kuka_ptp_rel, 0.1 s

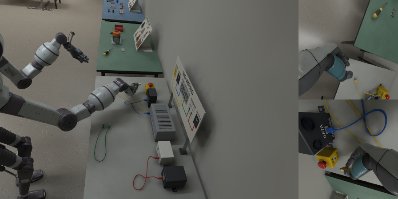R joints 61 -1 -24 64 25 -52 163, 987 79 878, 81 59 -6, -2 -8 -100, 0, tips 23 43 153, 26 71 155, 9 56 78. L joints 31 23 23 115 41 -100 119, 669 432 967, 68 -64 -37, 0 -50 86, 10, tips 22 -36 153, 23 -80 155, 9 -54 93. Torso joints 492. Base. Camera 362 -1087 1885, 42 63 -65, 88 -45 14

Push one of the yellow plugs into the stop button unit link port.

R: PTP_REL {A1 0.72, A2 -0.83, A3 0.92, A4 -1.99, A5 -0.44, A6 -0.10, A7 3.22}
R: GRIP(0.0)
R: SET_thumb({thumb_x 1.6, thumb_y -0.2, thumb_z -0.1})
L: GRIP(10.5)
